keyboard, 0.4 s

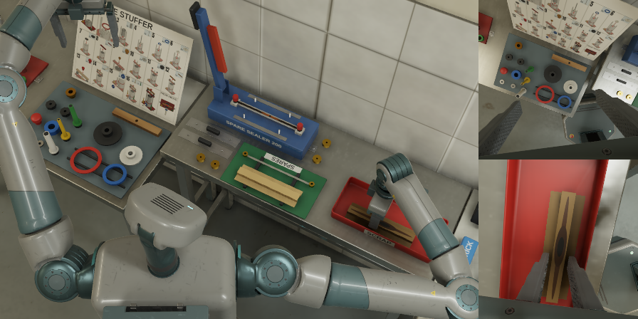R 358 1597 810, 0 100 0, -49 0 -87, 33. L -416 1255 1167, 0 100 0, 100 0 1, 128. Base. Camera 2447, -1 85 53, 100 2 0

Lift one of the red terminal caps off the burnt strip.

R> a22 r41 w30
